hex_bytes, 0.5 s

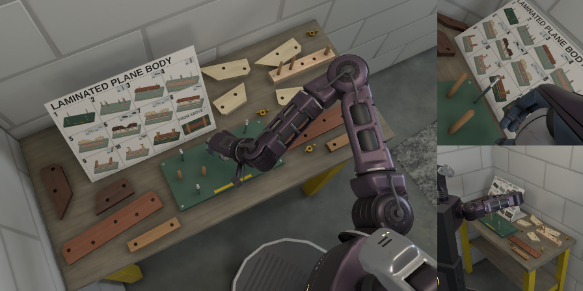R 9 1050 370, -10 99 7, -80 -12 59, 13, tips 13 25 104, 19 48 104, 5 53 105, -8 34 55, -18 33 50. Base. Camera 1177, 1 94 35, 100 -1 0

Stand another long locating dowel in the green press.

2338386FE86E7C99BDBCE7FD7DD80080D84080C8008297FA800800800800800800800800800
